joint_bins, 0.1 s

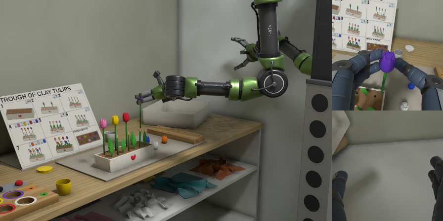R joints 4 -12 130 0 -75 0, 572 -253 372, 99 -7 -12, 12 0 99, 126, tips 0 -75 146, 12 74 147, -12 74 147. L joints 44 -15 107 72 -73 21, 505 405 242, 90 24 -36, 25 -97 -2, 17, tips 0 18 144, 12 -16 147, -12 -17 147. Torso joints 776. Base. Camera -872 1472 611, 73 -64 -23, -66 -75 0

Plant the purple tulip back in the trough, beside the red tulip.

128 128 128 128 128 128 255 128 128 128 128 128 128 128 128 128 131 129 125 130 129 126 6 128 128 128 128 128 128 128 128 128 128 128 128 128
